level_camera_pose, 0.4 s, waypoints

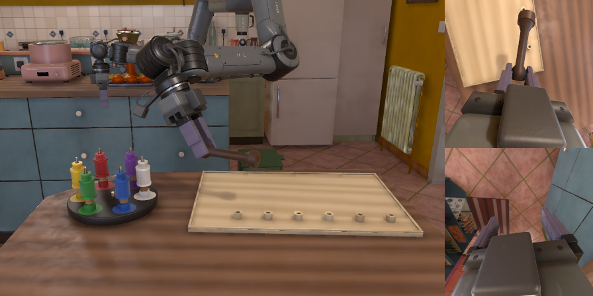R -484 339 1628, 0 100 0, -28 0 96, 94. L -37 260 779, 46 85 -27, -39 -8 -92, 30. Base. Camera 1247, 0 31 95, 100 1 0
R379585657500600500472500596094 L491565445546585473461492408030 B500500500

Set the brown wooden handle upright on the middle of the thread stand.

L476553445520589460485462409019
